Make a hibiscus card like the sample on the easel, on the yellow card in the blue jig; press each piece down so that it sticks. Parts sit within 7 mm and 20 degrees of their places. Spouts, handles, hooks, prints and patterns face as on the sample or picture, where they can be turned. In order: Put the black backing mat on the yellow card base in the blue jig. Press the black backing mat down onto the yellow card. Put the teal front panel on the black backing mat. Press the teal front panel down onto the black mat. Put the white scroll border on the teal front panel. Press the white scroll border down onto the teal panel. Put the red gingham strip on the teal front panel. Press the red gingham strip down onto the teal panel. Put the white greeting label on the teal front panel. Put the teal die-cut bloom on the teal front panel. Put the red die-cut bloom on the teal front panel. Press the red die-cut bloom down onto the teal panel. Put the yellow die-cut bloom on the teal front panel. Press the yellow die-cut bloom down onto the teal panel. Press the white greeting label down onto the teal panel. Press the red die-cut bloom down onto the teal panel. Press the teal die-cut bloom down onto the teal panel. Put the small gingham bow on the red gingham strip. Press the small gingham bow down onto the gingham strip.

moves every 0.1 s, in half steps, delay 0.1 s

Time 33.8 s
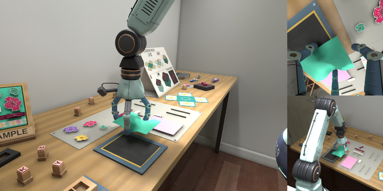C518 R489566379497600503505497600100t500441647i549528647m449529647e543437360

R491514439
R494522466
R498516486
R499506498
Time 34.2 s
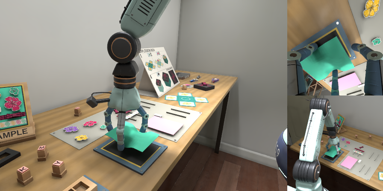C518 R486570367497600503505497600100t500441647i549528647m449529647e541438356

hold
hold
R497506499498500501500
R496512500
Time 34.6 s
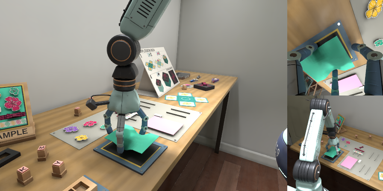C518 R486570367497600503505498600100t500441647i549528647m449529647e541439356

R497514499
R497512499
R500506500
R500502500
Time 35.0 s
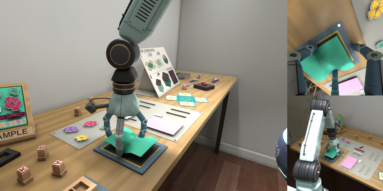C518 R486573367497600502505498600100t500441647i549528647m449529647e539441356

hold
hold
hold
Rt500501500
